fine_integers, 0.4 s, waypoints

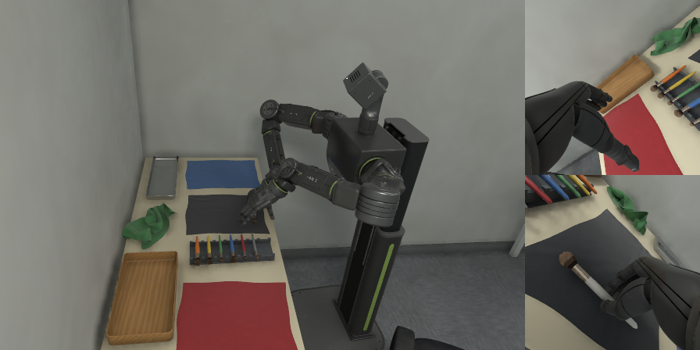R 383 -209 27, 0 0 -100, 100 -9 0, 7, tips 13 29 105, 17 49 105, 3 48 105, -10 46 102, -23 44 92. L 470 180 289, 0 0 -100, -100 0 0, 81, tips 13 10 103, 18 -89 104, 3 -90 105, -11 -90 102, -24 -88 86. Base. Camera 730 1151 1069, -22 -82 -52, -97 22 7
38295,-20883,2730,23160,21167,15,685,1277,2872,10456,1747,4865,10542,288,4767,10524,-1021,4589,10226,-2275,4424,9205,46984,17989,28944,22204,-22195,-27,8060,1270,1038,10329,1771,-8907,10424,336,-8957,10524,-1051,-9008,10211,-2364,-8791,8572,0,0,0

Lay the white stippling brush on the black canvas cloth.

38303,-20826,2588,23164,21155,55,0,1232,4403,9940,1698,3870,10161,325,4410,10408,-1076,4480,10205,-2353,4504,9205,46962,17980,28962,22212,-22198,-13,8060,1271,1038,10330,1771,-8907,10424,336,-8957,10524,-1051,-9008,10211,-2364,-8791,8572,0,-1,0
